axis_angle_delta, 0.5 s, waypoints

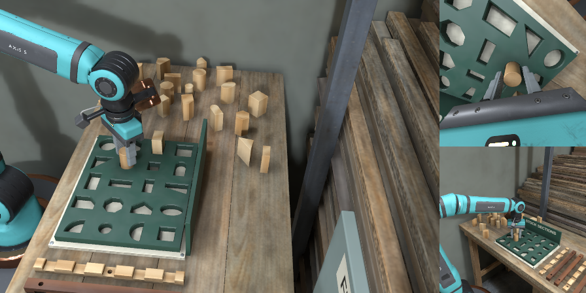R 472 -87 57, 0 0 -100, -68 74 0, 42. Camera 695 -863 791, 0 75 -67, 100 3 4

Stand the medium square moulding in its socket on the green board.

position: -1.1 2.3 6.3; rotation: 0.20 0.27 -0.94 1.6
